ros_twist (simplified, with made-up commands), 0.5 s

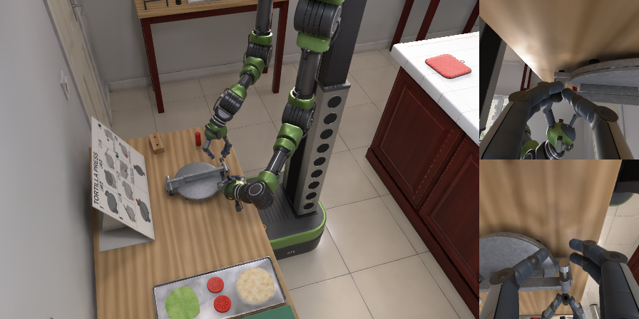R 391 152 942, 0 20 -98, -100 -6 -1, 30, tips 0 -24 145, 12 23 147, -12 23 146. L 383 302 942, -7 -82 -57, 100 -9 0, 4, tips 0 12 145, 12 -3 144, -12 -16 146. Base. Camera 640 1238 2133, -20 -64 -74, -96 28 2

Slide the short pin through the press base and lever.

right_twist: {linear: {x: 0.015, y: 0.050, z: 0.001}, angular: {x: -0.01, y: 0.00, z: 0.00}}
right_gripper: {position: 0.031}
right_thumb: {thumb_x: 0.000, thumb_y: 0.000, thumb_z: 0.000}
right_index: {index_x: 0.000, index_y: 0.000, index_z: 0.000}
right_middle: {middle_x: 0.000, middle_y: 0.000, middle_z: 0.000}
left_twist: {linear: {x: 0.000, y: 0.000, z: 0.000}, angular: {x: 0.00, y: 0.00, z: 0.00}}
left_gripper: {position: 0.000}
left_thumb: {thumb_x: 0.000, thumb_y: 0.000, thumb_z: 0.000}
left_index: {index_x: 0.000, index_y: 0.000, index_z: 0.000}
left_middle: {middle_x: 0.000, middle_y: 0.000, middle_z: 0.000}
cmd_vel: {linear: {x: 0.000, y: 0.000}, angular: {z: 0.000}}
